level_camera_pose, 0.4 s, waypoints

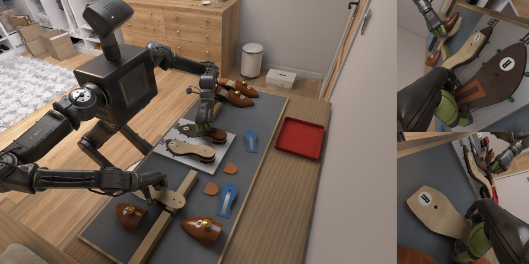R -171 742 454, 39 89 -21, 46 1 89, 31, tips 15 14 109, 16 76 106, 6 45 63, -11 43 56, -22 42 51. L 5 725 761, 27 95 -14, 47 0 88, 22, tips 17 -21 107, 17 -71 108, 6 -45 63, -10 -42 57, -22 -42 51. Base. Camera 775, -3 69 72, 100 5 0
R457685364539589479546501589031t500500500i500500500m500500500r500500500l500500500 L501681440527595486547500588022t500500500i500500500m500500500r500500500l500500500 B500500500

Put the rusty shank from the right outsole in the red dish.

R457685364539589479546501589016t501513497i502489496m500500501l501500500 L501679440529594485547500588007t500493498i501508498m500501500r500499499l501501501
